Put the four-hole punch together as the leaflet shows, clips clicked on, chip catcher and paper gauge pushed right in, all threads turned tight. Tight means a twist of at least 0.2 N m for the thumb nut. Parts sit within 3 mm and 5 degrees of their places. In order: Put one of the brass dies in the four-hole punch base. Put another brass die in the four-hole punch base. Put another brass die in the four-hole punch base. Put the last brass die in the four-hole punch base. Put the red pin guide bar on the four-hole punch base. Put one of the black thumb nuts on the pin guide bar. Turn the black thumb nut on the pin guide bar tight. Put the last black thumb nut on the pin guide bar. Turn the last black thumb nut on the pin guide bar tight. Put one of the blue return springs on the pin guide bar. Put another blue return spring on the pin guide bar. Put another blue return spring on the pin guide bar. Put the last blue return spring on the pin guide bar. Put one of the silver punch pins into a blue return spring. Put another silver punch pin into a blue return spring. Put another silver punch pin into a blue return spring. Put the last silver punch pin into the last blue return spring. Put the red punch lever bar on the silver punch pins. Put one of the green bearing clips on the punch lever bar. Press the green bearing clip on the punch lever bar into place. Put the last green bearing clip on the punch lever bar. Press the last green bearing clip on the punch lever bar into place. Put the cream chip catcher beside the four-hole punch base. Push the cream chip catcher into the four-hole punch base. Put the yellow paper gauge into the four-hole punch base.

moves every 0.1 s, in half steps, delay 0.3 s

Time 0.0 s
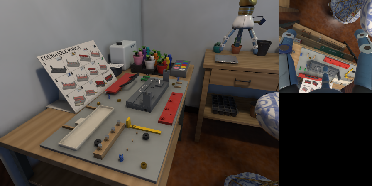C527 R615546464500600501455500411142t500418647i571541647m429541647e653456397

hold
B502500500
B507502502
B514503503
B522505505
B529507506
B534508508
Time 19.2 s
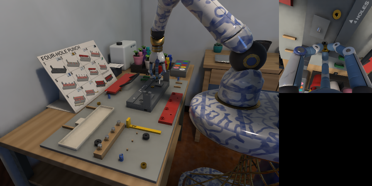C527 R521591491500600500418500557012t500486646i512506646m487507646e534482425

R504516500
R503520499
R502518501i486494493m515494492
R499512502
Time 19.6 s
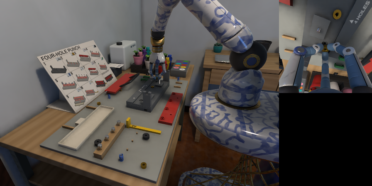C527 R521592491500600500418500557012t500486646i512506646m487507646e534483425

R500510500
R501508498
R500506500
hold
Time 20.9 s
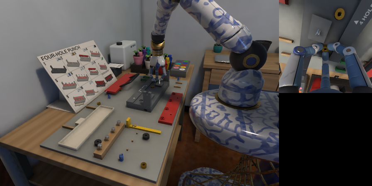C527 R521596491500600500418500557015t500484646i513507646m487507646e533485427

Rt500497500i504503501
Rt500499500m496502501
Rm497502501
Rt500501500i503502501
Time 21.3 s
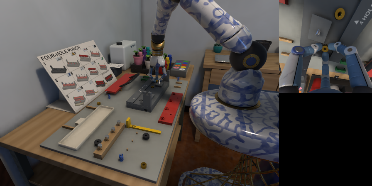C527 R521597491500600500418500557019t500482645i515508646m485509646e533485427

Rm498501501
R500486496
R499458490
R495438468t500499500m500500501
R490432437500498500500t500499501m501499500
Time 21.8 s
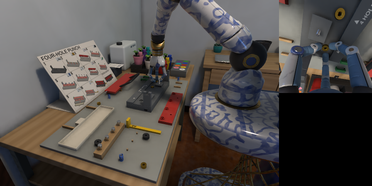C527 R521596491500600500418500557023t500482645i517509646m482510646e533485427

R487440410498496499500t500498501e537450422
R485450397498494499500i499500500e542454418
R483464392498494499500
R482470389498494499500
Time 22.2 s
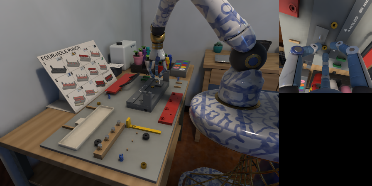C527 R519584481499600501417499556025t500481646i518510647m482511647e538477419

R483476387499494497500
R483480387
R482484386498496499500e553478452
R483488387498494499500e549482459
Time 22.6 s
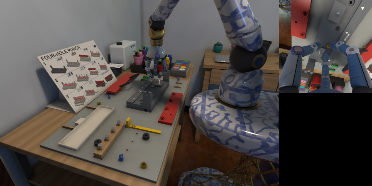C527 R516576458500600500415499552025t500480646i517510647m482510647e548468402

R483494387498494499500e545486466
R482496386498494499500
R483498384500494500500
R483502387500494500500
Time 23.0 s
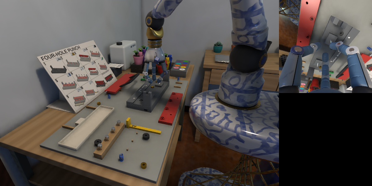C527 R512573435500600501413500549025t500480646i517510647m482510647e560463392

R483506387497494501500
R482510386497494501500e505508459
R482514386497494501500
R482518389498494499500
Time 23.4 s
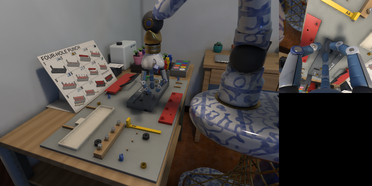C527 R508574410500600501411500546025t500480646i517510647m482510647e567461386

R482522389
R482528389499496502500
R481534391499494502500
R481540395497494501500e484538436
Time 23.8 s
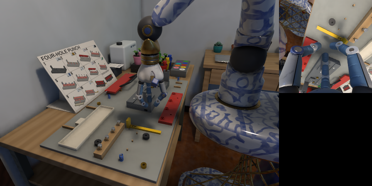C527 R503577384501600501409500542025t500480646i517510647m482510647e566465373

R482548398497494501500
R483554401
R485554416497496501500
R486552435
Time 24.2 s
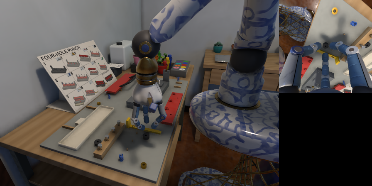C527 R500584364500600501408500539025t500480646i517510647m482510647e564470364

R490536460
R495518484499498502500
hold
hold
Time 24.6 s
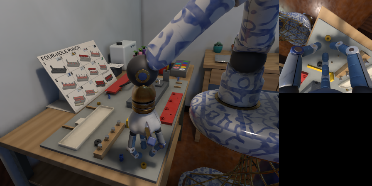C527 R497595347500600500407500536025t500480646i517510647m482510647e560479352

hold
hold
R496512495
R494524494
R496530495
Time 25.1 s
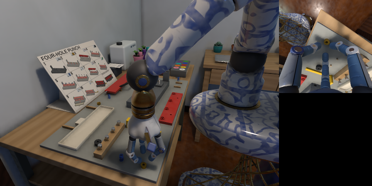C527 R497597346500600500407500536025t500480646i517510647m482510647e559481351

R498526499
R500520500
R500514500
R500508500
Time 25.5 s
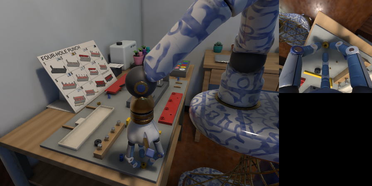C527 R496601345500600500407500536025t500480646i517510647m482510647e556484349

hold
hold
hold
Rt500505500i496497500m505498500
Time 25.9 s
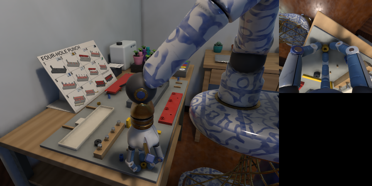C527 R496604345500600500407500536025t500480646i517510647m482510647e555485349

hold
Rt500505500i496497500m505498500
Rt500505500i495498500m505497500
Rt500501500i499500500m501499500
Rt500504498i494497497m506496497
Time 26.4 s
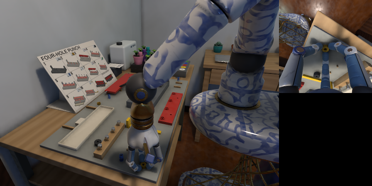C527 R496604345500600500407500536017t500484646i514508647m486509647e555485349

Rt500507495i489494493m511493493
Rt500510494i486492491m514492491
R501488503
R501466507t500509496i487493493
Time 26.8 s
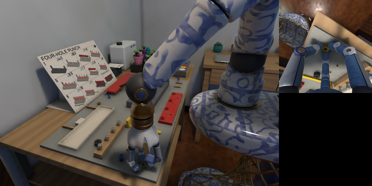C527 R496604345500600500407500536013t500486646i513507646m487507647e555485349

R500446525500502500500m513494493e521470519
R500434553500504500500e521462532
R499432575500506500500e518456545
R499438587501508498500
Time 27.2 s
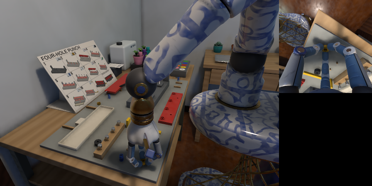C527 R496600346500600500407500536012t500486646i513506646m488507646e556483350

R500442594501508498500
R499446598501508498500
R500450601500508500500
R499456603501506498500
